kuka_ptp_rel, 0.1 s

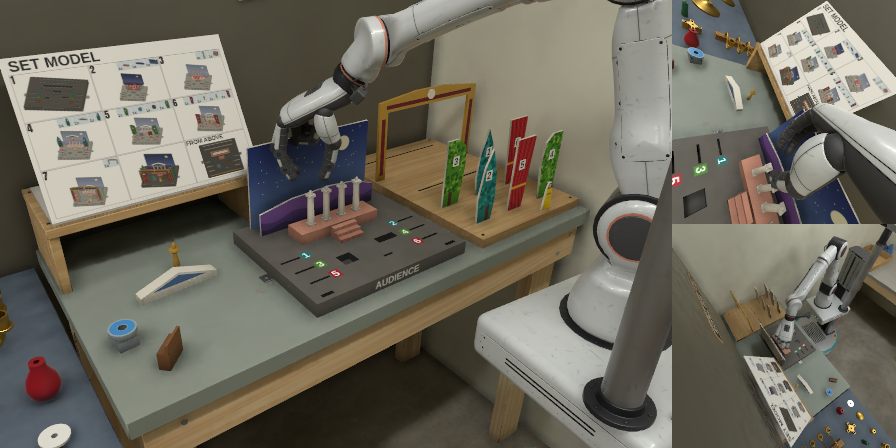R joints -22 8 108 13 34 -51, 594 275 980, 8 -7 -99, 68 74 0, 39, tips 21 36 177, 34 97 178, 9 97 178, -14 57 94, -31 56 85. Torso joints 456. Base. Camera -344 761 1436, 76 -44 -48, -50 -86 1

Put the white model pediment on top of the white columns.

PTP_REL {A1 -2.67, A2 -0.11, A3 -1.12, A4 -6.66, A5 -0.10, A6 9.22}
GRIP(39.6)
